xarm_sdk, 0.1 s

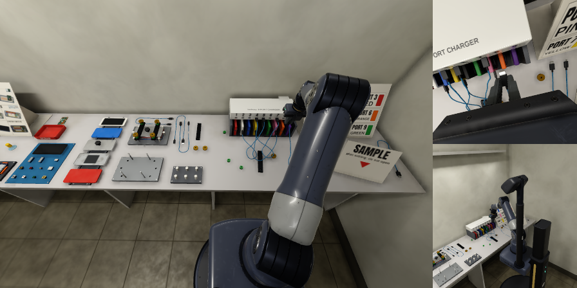R 642 -222 928, 23 0 -97, -1 -100 0, 15. Base. Head 0 52. Camera 17 153 1541, 61 0 -79, 0 -100 0
arm.set_servo_cartesian([642.2, -222.5, 927.6, -179.9, -13.3, -0.8])
arm.set_gripper_position(114)
base.move(0.0, 0.0, 0.0)
head.move(0.0, 52.1)

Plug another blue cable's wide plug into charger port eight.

arm.set_gripper_position(0)
base.move(0.2, 0.0, 0.0)
head.move(-0.2, 51.9)
